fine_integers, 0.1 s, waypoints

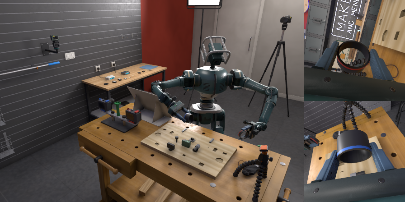R 630 -309 299, 57 70 -44, 72 -68 -14, 59. L 603 82 155, 51 -86 3, 1 -3 -100, 59. Base. Camera 1872 -555 969, -92 1 -40, 2 100 -1
62951,-30899,29918,-21425,-8101,-12431,5941,60311,8214,15504,-5284,18834,-19549,5935,0,0,0

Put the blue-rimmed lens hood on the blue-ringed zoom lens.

62137,-34132,29872,-20393,-1967,-11014,4948,60313,8210,15366,-5477,18737,-19615,4939,-9,-6,-1
